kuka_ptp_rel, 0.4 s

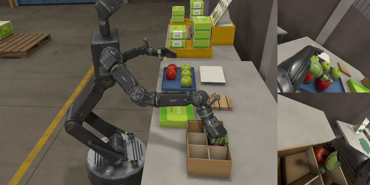R joints 47 59 -8 48 28 -72 29, 476 -734 909, -1 2 -100, 50 -86 -2, 44, tips 16 6 125, 15 84 125, 7 45 63, -10 43 56, -22 42 51. L joints -2 36 -10 132 43 -30 71, 440 108 994, 31 -92 -22, -94 -28 -18, 96, tips 15 12 123, 21 -106 124, 4 -106 125, -13 -107 122, -28 -104 102. Torso joints 391. Base. Camera 77 -1564 1693, 7 86 -50, 99 -11 -5

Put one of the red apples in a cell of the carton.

R: PTP_REL {A1 0.10, A2 -0.07, A3 -0.04, A4 -0.35, A5 -0.03, A6 0.25, A7 -0.13}
R: GRIP(29.6)
R: SET_thumb({thumb_x 0.1, thumb_y -19.8, thumb_z 1.3})
R: SET_index({index_x -2.1, index_y 16.8, index_z 1.1})
